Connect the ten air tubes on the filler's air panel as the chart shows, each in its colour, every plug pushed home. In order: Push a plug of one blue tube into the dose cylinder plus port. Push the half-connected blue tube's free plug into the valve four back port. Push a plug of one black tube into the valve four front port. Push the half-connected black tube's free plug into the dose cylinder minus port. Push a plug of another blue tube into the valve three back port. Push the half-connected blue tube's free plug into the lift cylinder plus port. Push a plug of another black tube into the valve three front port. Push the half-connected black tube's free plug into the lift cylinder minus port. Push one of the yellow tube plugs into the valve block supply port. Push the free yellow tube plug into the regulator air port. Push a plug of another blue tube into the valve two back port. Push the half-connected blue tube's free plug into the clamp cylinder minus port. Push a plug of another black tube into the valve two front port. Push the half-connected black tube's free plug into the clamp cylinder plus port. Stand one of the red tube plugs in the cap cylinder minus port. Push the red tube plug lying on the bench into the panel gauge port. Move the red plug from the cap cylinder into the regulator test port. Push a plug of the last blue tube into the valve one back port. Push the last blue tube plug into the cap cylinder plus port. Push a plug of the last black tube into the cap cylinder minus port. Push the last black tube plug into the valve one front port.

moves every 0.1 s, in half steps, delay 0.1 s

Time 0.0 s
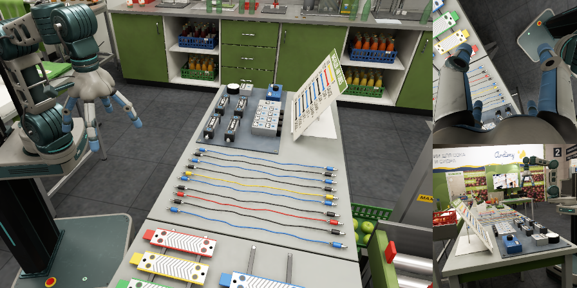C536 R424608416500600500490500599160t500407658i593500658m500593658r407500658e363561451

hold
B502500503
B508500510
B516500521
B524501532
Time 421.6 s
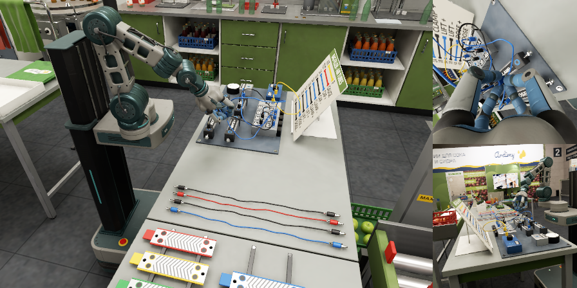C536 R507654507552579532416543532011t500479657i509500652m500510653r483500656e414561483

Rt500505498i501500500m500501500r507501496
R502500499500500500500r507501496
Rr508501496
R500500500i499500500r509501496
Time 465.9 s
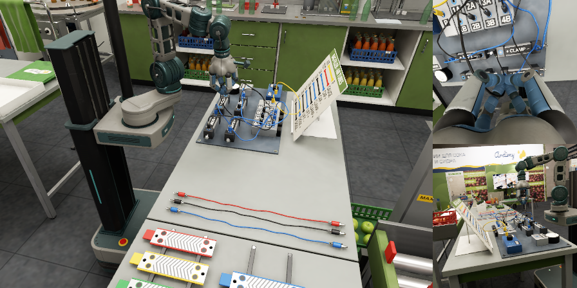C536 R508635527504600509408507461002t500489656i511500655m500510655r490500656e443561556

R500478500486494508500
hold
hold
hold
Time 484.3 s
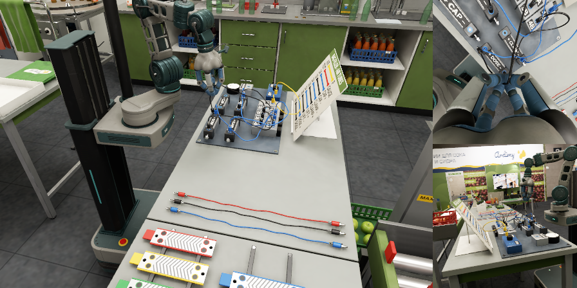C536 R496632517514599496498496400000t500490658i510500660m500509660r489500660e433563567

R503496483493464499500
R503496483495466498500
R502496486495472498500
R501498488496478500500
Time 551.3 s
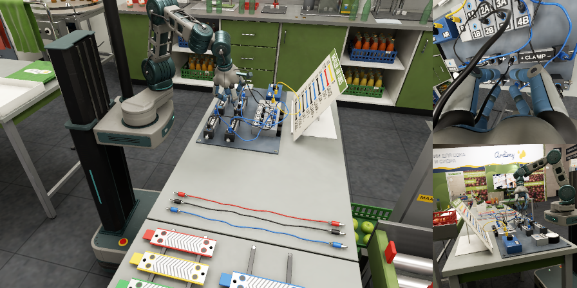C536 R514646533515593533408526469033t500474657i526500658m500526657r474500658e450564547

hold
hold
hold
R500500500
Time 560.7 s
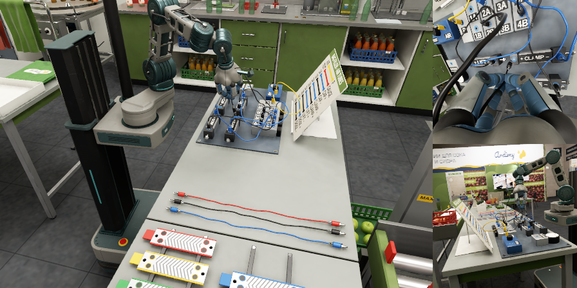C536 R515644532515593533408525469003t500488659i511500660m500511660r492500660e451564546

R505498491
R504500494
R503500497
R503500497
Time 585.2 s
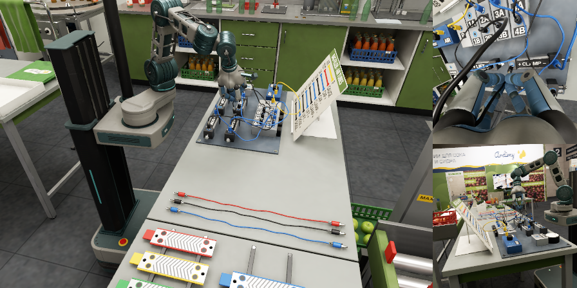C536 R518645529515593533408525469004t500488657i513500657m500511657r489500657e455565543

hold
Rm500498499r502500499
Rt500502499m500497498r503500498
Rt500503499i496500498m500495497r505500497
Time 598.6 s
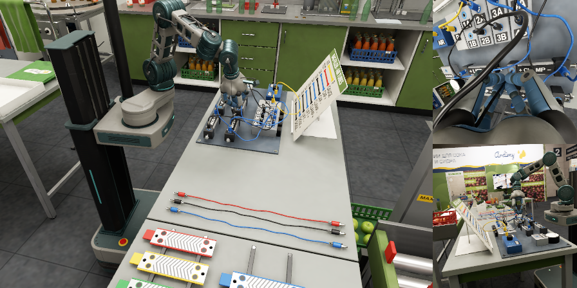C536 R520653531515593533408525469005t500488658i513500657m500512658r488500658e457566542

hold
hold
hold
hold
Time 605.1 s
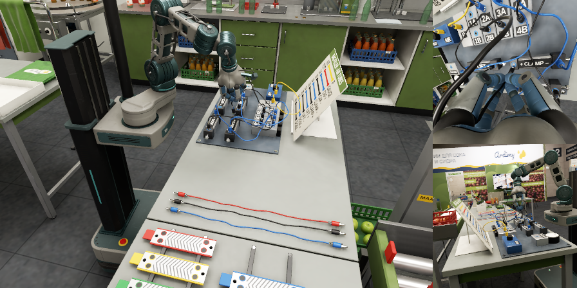C536 R518646531515593533408525469003t500489660i511500660m500511660r489500660e454564544

Rt500508496i491500495m500490495r510500495
Rt500513494i484500491m500483491r517500491
Rt500517491i477500487m500477487r523500487
Rt500517491i476500487m500476486r524500486
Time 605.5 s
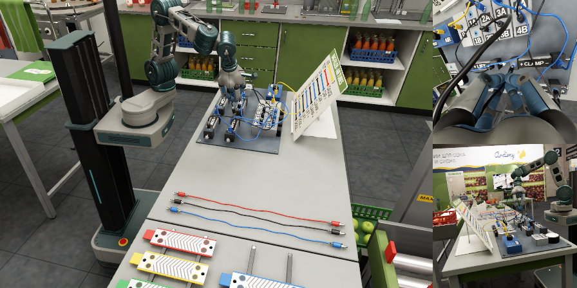C536 R518646531515593533408525469001t500490660i511500660m500510661r490500661e454564544

hold
hold
hold
R493490499489502505500
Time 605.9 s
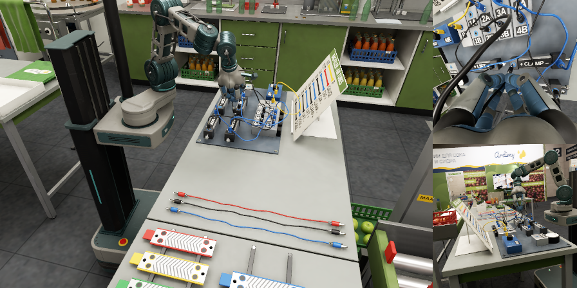C536 R518646531515593533408525469001t500490660i511500660m500510661r490500661e454564544

R484478498478502510500
R479472498472502515500
R478472495468504517500
R479474492468506517500
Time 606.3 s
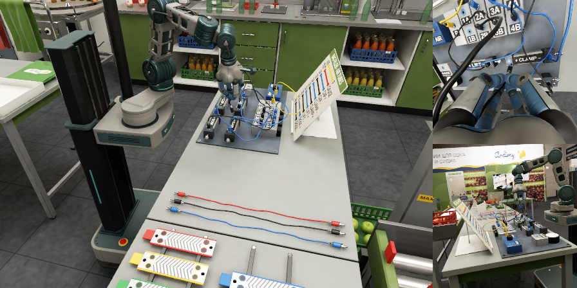C536 R515642530508598517406513468001t500490660i511500661m500510661r490500661e449563552

R478474490468506517500
R479476487468506517500
R480480485468506517500
R478482481469506518500
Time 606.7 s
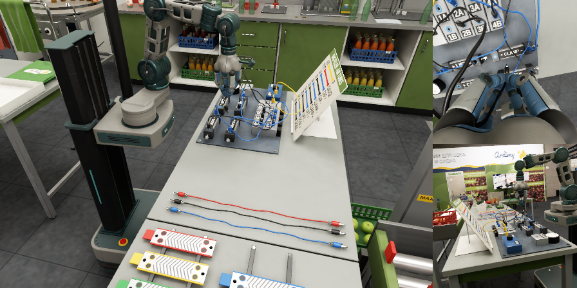C536 R510637526498600495404496471001t500490660i511500661m500510661r490500661e447563558

R476486476469508518500
R478492475472508517500
R481494478479508516500
R489498485485504511500
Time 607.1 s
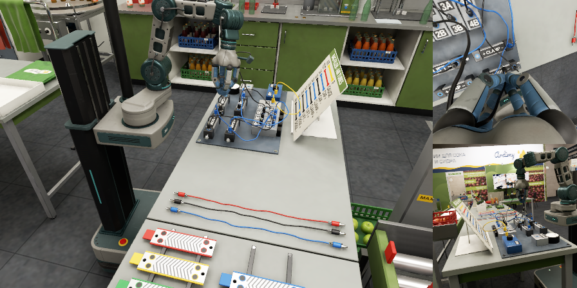C536 R505633521487596476404481479001t500490660i511500661m500510661r490500661e455564559

R497502493494502505500
hold
hold
R500500500499500503500
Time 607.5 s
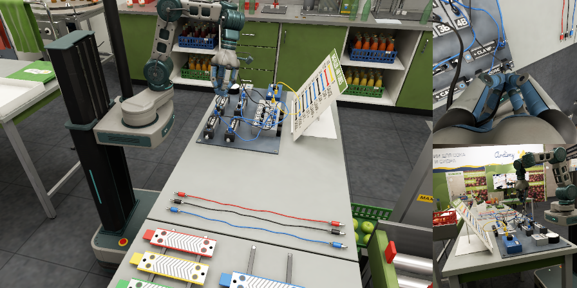C536 R504633519483595473404478481001t500490660i511500661m500510661r490500661e457564559

hold
R500500500
hold
hold
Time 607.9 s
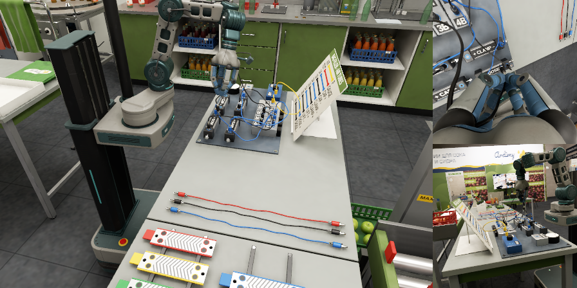C536 R504633519482594472405477481001t500490660i511500661m500510661r490500661e457564559

hold
hold
hold
R499498498
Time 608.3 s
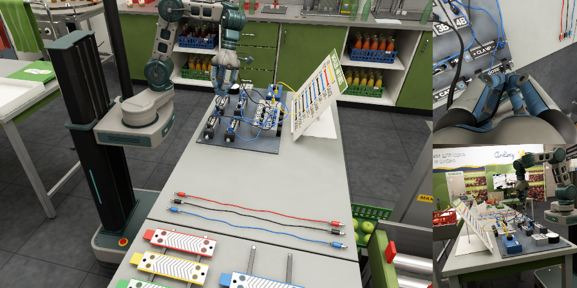C536 R504633519482594472405477481001t500490660i511500661m500510661r490500661e458564559

R492488488498500496500
R487476475498500495500
R479474463496500495500
R479480453492500497500
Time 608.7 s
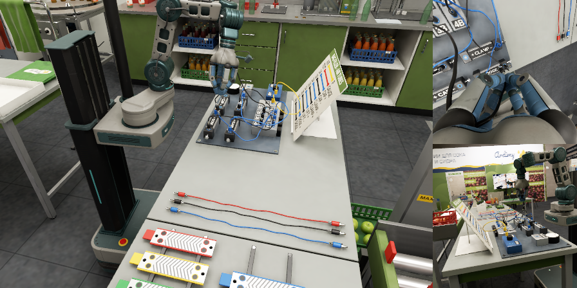C536 R502630516485595471404479482001t500490660i511500661m500510661r490500661e454563558

R477490449486496502500
R474498448484494507500
R476502447480492509500
R478504446478490510500
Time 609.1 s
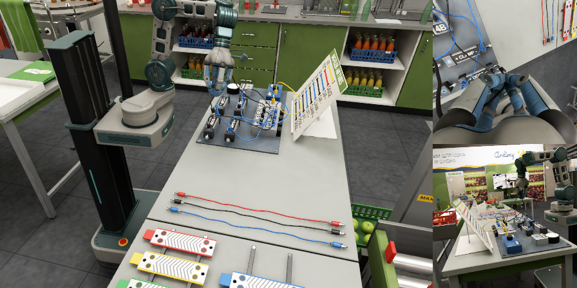C536 R498628504484591461405475481001t500490660i511500661m500510661r490500661e452562557

R483508446481490511500
R489514446484490509500
R493522446486492508500
R497526449486492508500
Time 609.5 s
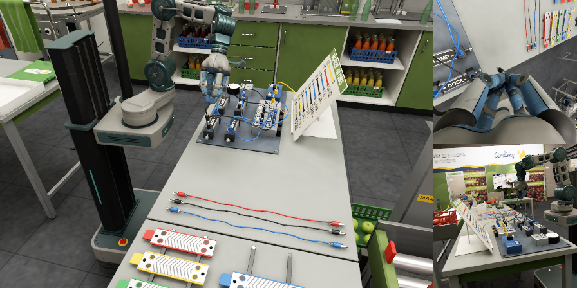C536 R494630492481584449409466478001t500490660i511500661m500510661r490500661e453562556

R500532452489492509500
R501538453491492509500
R501542458494494505500
R503544463495496504500
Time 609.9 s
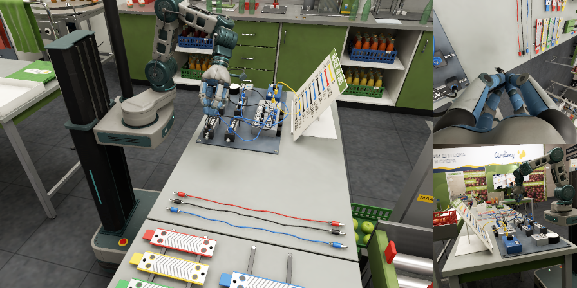C536 R494638481478578442412458476001t500490660i511500661m500510661r490500661e458563552

R505548472
R506550475499498503500
R503544483500498504500
R504532489
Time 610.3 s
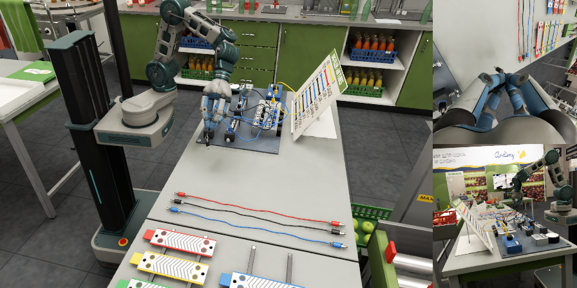C536 R495648475477577440414455476001t500490660i511500661m500510661r490500661e464566548

R505518496
R499506498
hold
hold
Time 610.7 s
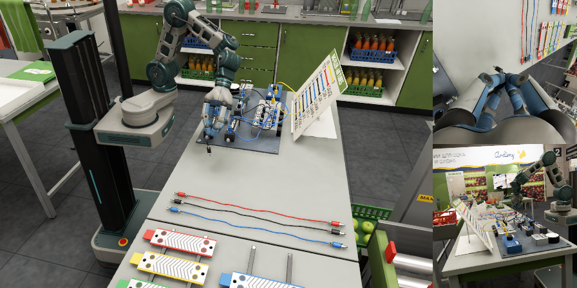C536 R496651474476576440414454475001t500490660i511500661m500510661r490500661e466566548

hold
hold
hold
hold
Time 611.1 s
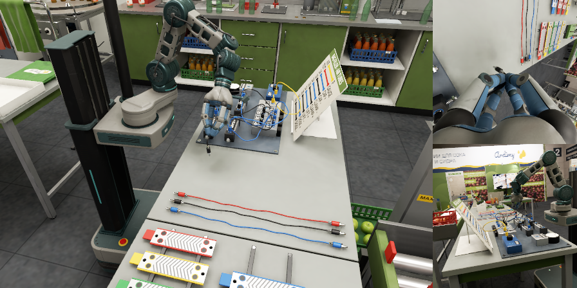C536 R496651474477576440414455475001t500490660i511500661m500510661r490500661e466566548

hold
hold
hold
hold
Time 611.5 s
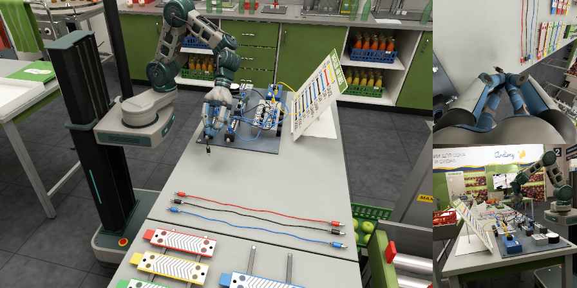C536 R496651474477576440414455475001t500490660i511500661m500510661r490500661e466566548

hold
R502512495504500498500
R504526489505500498500
R504532489507500497500
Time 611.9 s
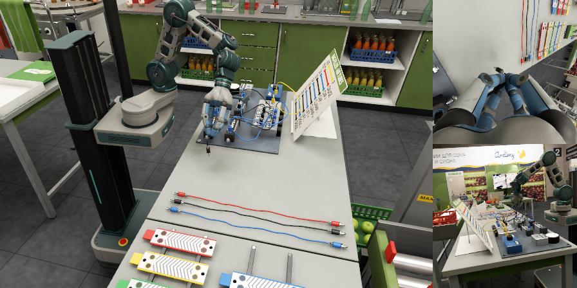C536 R496653474477578441414455475001t500490660i511500661m500510661r490500661e467566546

R502532495509500496500
R501532502513500494500
R504530509516498493500
R506520519516498493500
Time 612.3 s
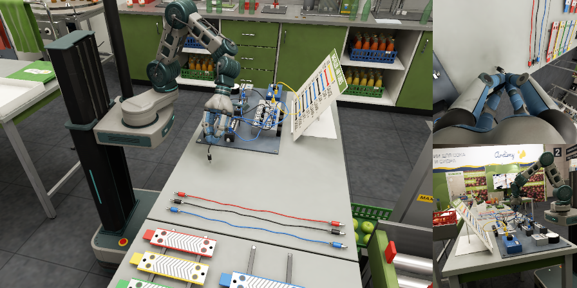C536 R497660473480583447413460471001t500490660i511500661m500510661r490500661e467567544

R506510528517496494500
R505510531517496494500
R504516529516496493500
R504522524515498493500
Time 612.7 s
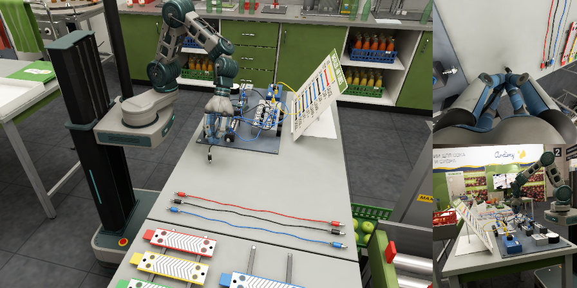C536 R498663479484589458412468465001t500490660i511500661m500510661r490500661e464565544

R504526523511498495500
R500530515
R500530504502500499500
R498526490495500502500
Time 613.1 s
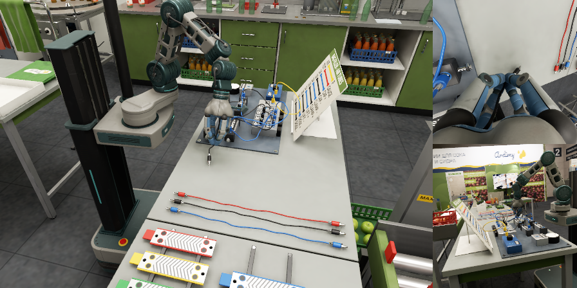C536 R498669483487592463412472462001t500490660i511500661m500510661r490500661e465566543

R495522478489500505500
R493514475485500505500
R493508475485500505500
R495504485
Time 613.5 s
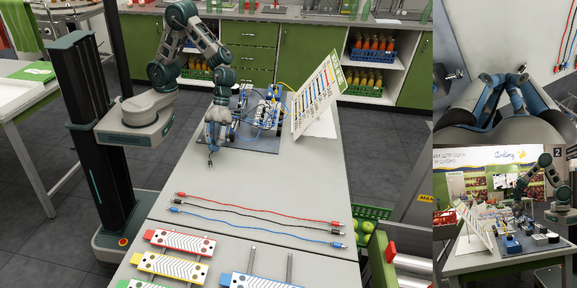C536 R497673479484588456413467465001t500490660i511500661m500510661r490500661e469568541

R499502494496500502500
R499500498
hold
hold
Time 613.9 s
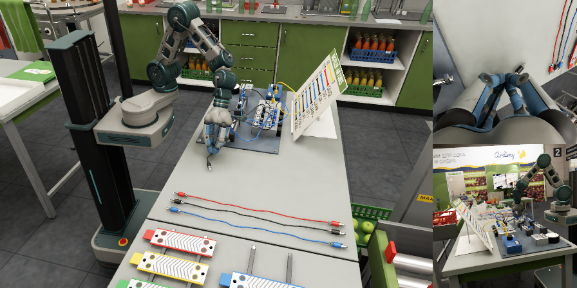C536 R497674477483587453413465465001t500490660i511500661m500510661r490500661e470569541

R510500498500502500500
R521502493500504500500
R526504489500506500500
R527502488498508501500
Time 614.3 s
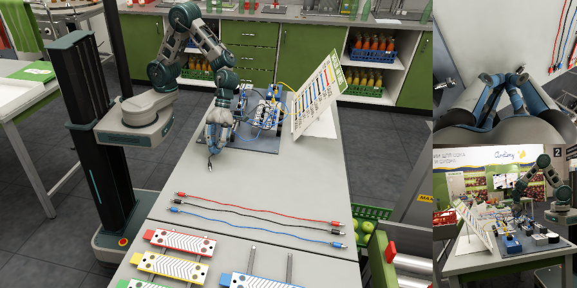C536 R500674476482587453412465467001t500490660i511500661m500510661r490500661e473570540

R525500487498510501500
R521502488498508501500e523520492
R512502492498506501500
hold
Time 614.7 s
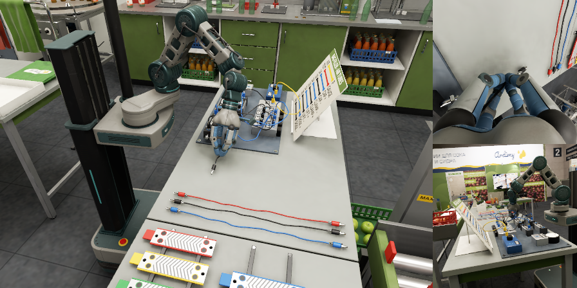C536 R505674474479586454411464473001t500490660i511500661m500510661r490500661e478573538

hold
hold
hold
hold
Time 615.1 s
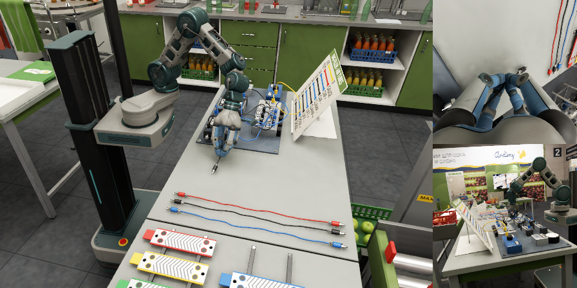C536 R505674474478586453411463474001t500490660i511500661m500510661r490500661e478573538

hold
Rt500516491i478500487m500477487r522500487
Rt500508494i487500491m500487491r513500491
Rt500495498i502500496m500503496r497500496
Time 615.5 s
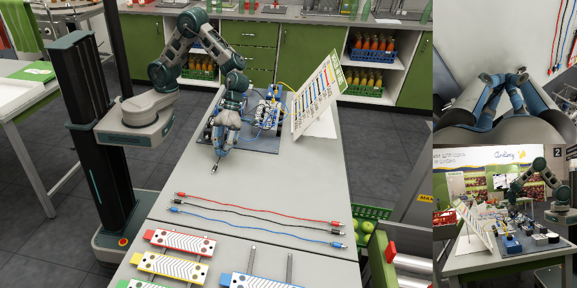C536 R505674474478586453411463474001t500490660i511500661m500510661r490500661e478573538

Rt500491497i510500497m500513499r487500499
Rt500488499i511500498m500512498r489500498
Rt500491499m500509499r492500499
Rt500496500i504500500m500503499
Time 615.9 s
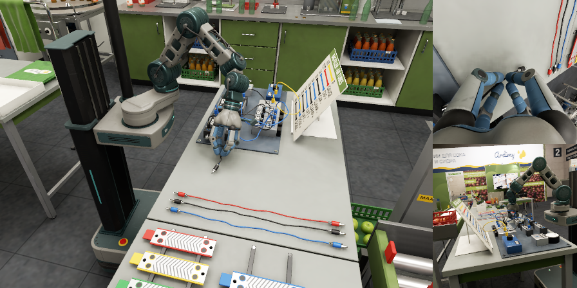C536 R505674474478586453411463474021t500480657i519500657m500520658r480500658e478573538

hold
R499496498498500501500t500495500i506500500m500505500r494500500
R490486492495500502500
R481476487489498505500
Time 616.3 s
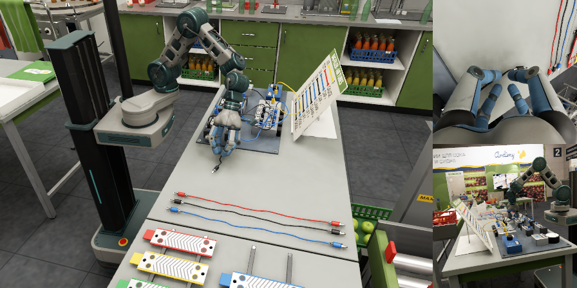C536 R504674474478585453411463474029t500476657i524500657m500524658r477500657e478573538

R473472484484500507500
R470472483480500509500m500501500
R469474481476500511500
R468474482474500511500
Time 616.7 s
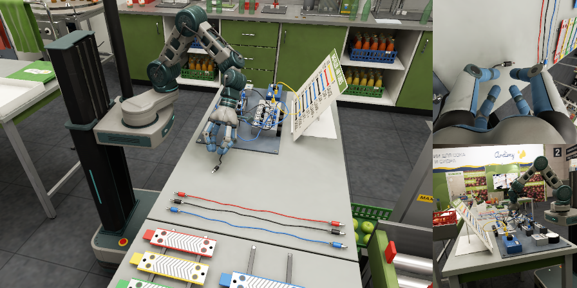C536 R498668470474577442413455479035t500473657i527500657m500527658r473500658e477573541

R466476482473500512500
R468478482473500514500
R473484484477500512500
R482488488484500507500
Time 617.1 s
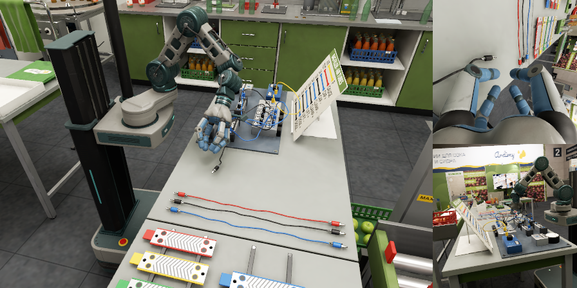C536 R491662465468563429417445489035t500473657i527500657m500527658r473500658e479575542

R489494496491500504500
hold
R500500500
hold
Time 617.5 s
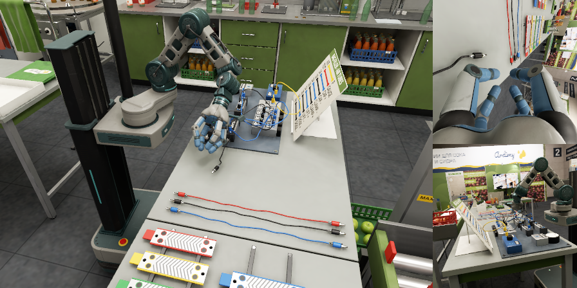C536 R490661464467557425419442492035t500473657i527500657m500527658r473500658e479575543

R505502498500502500500
R522510490500504500500
R538522483500508500500
R546536475500512500500
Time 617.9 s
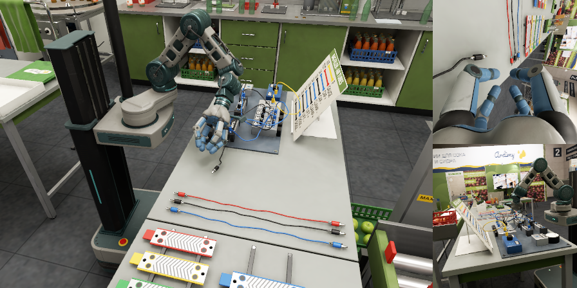C536 R493662463465557426419442493035t500473657i527500657m500527658r473500658e485578540

R539546474500512500500
R524552480
R508548490500502500500
R501538497
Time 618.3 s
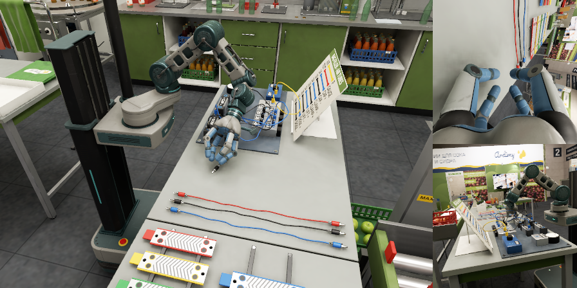C536 R499672458460557429419442499035t500473657i527500657m500527658r473500658e495587534

R501528497i499500500m500498500r502500500
R500520500t500504498i493500497m500493497r507500497
R500514500t500501500i499500500m500498500r501500500
R500516500t500503499i492500497m500492497r507500497
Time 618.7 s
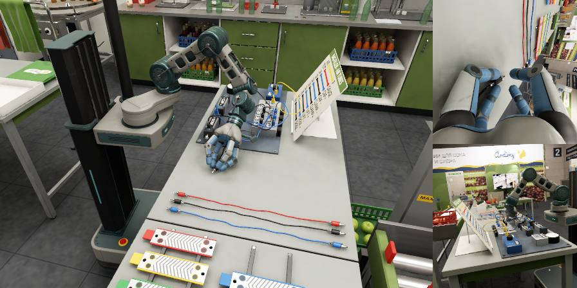C536 R499677458460557428419442500028t500476656i524500656m500524657r477500656e497590533

R500516500t500505498i488500495m500488495r511500495
R498516501t500507497i483500492m500484492r514500493
Ri488500494
R496504502
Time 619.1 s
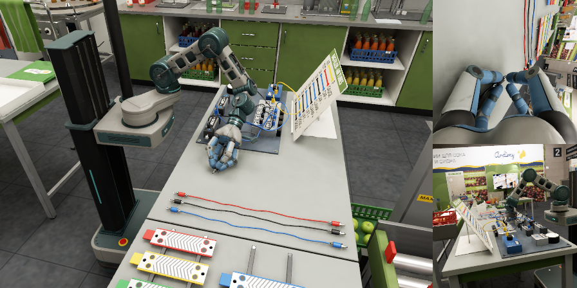C536 R500678458460557428418443500012t500481654i512500651m500511651r482500654e497591533

R498484501m500496499r512500495
R498468501
R497472499t500504499i500500501m500500501r509500497
Rt500500501i505500503m500506503r503500499
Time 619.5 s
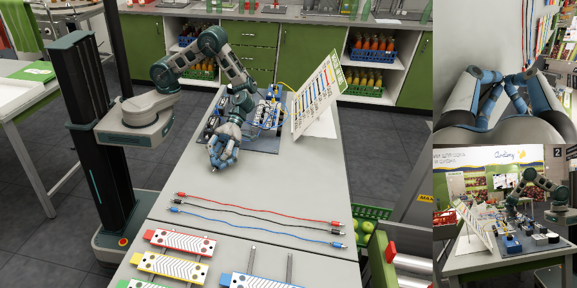C536 R500674458460557429418442499012t500480654i511500651m500510651r482500655e495587534

Ri506500503r502500499
hold
Rt500503499i501500501m500501500r504500498
hold
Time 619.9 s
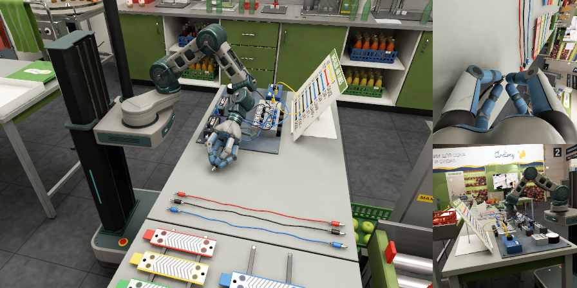C536 R499674458460557429419442499019t500478656i516500654m500516654r481500655e495587534

Rm500499500
R499494503
R495478504502502499500
R492458510504502498500t500503499r505500498
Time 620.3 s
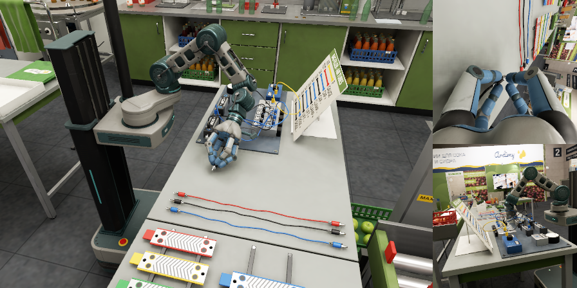C536 R499673458460557429419442499017t500479656i516500654m500515654r481500655e494586535

R487440519506504495500
R484430529510506493500
R485428535514506492500t500504498i497500499m500498499r507500497
R488430541517506490500t500506498i495500498m500496498r509500496
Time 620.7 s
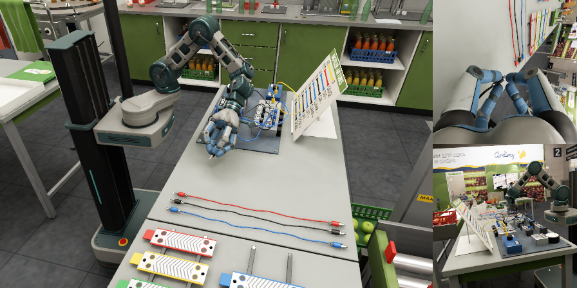C536 R496660463460563433416445498017t500479656i516500654m500515654r481500655e484575539

R488434547521506488500t500507497i494500497m500494497r511500495
R490438551524506485500t500508497i494500497m500493497r512500495
R493442553528506483500t500509496i494500496m500493496r514500493
R497448556531506482500i494500497r514500493
